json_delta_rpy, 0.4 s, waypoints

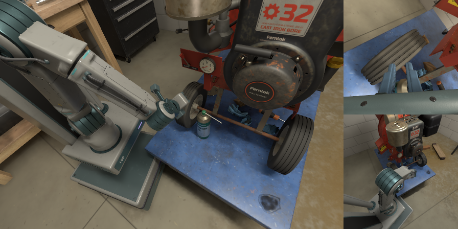R 404 189 283, -1 79 -61, 69 45 57, 17. Base. Camera 580 -220 775, -31 54 -78, 94 32 -15

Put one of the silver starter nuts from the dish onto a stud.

{"arm": {"position": {"x": -78.0, "y": 49.5, "z": -35.9}, "rotation": {"roll": -13.8, "pitch": -13.1, "yaw": 19.3}}}
